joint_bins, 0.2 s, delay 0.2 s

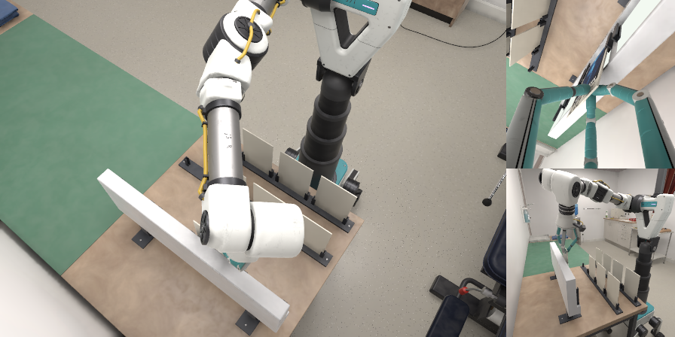R joints 103 -11 -117 29 -77 103 -143, 650 19 323, -4 -40 -92, 100 -5 -2, 0, tips 0 -6 199, 2 4 199, -5 4 198. Torso joints 416. Base. Camera 849 221 1103, -43 -28 -86, -53 85 0

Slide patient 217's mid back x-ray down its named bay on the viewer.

127 128 128 128 128 127 128 40 128 128 128 128 128 128 128 128 128 128 128 128 128
